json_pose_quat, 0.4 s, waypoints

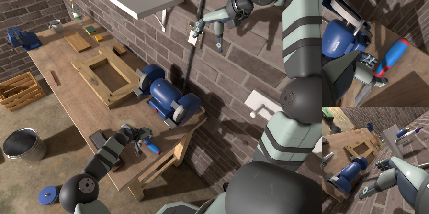R 446 -344 538, 0 0 -100, 100 0 0, 81, tips 13 -10 103, 18 89 104, 3 90 105, -11 90 102. L 506 -113 27, 0 0 -100, -11 99 0, 53, tips 13 -6 105, 18 -71 105, 4 -71 105, -10 -72 102. Camera 181 88 856, 43 -39 -81, -65 -76 2
{"right": {"position": [0.446, -0.344, 0.538], "rotation": [0.002, -0.707, -0.707, 0.000], "gripper": 0.081, "thumb": [0.013, -0.010, 0.103], "index": [0.018, 0.089, 0.104], "middle": [0.003, 0.090, 0.105], "ring": [-0.011, 0.090, 0.102]}, "left": {"position": [0.506, -0.113, 0.027], "rotation": [0.001, -0.057, 0.998, 0.000], "gripper": 0.053, "thumb": [0.013, -0.006, 0.105], "index": [0.018, -0.071, 0.105], "middle": [0.004, -0.071, 0.105], "ring": [-0.010, -0.072, 0.102]}}

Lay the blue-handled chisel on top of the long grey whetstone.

{"right": {"position": [0.445, -0.344, 0.538], "rotation": [0.001, -0.707, -0.707, 0.000]}, "left": {"position": [0.506, -0.112, 0.018], "rotation": [0.002, -0.057, 0.998, 0.000], "gripper": 0.040, "thumb": [0.013, -0.012, 0.105], "index": [0.018, -0.063, 0.105], "middle": [0.004, -0.063, 0.105], "ring": [-0.010, -0.064, 0.102]}}
